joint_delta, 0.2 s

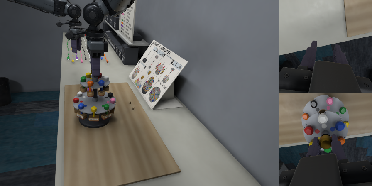R joints 33 58 -92 128 -60 -54 159, 157 -224 242, 0 0 -100, -24 -97 0, 29. L joints -34 7 -6 116 -14 -82 -18, 223 213 194, 0 0 -100, -65 -76 0, 40. Torso joints 720. Base. Camera -113 -877 537, 54 70 -48, 82 -56 11

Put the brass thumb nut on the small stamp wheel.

R500500500500500500500515 B500500500
